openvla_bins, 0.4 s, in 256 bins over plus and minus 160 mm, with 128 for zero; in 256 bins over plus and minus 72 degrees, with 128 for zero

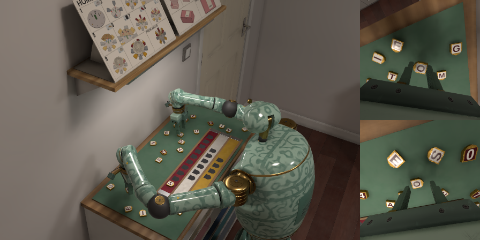R 6 51 2177, 10 83 54, 51 -51 69, 51. L -234 315 1796, -4 80 60, -44 -55 71, 34. Base. Camera 1407, 3 -79 -61

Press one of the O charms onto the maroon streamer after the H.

128 128 128 128 128 128 118 207 104 162 129 106 112 55 128 128 128
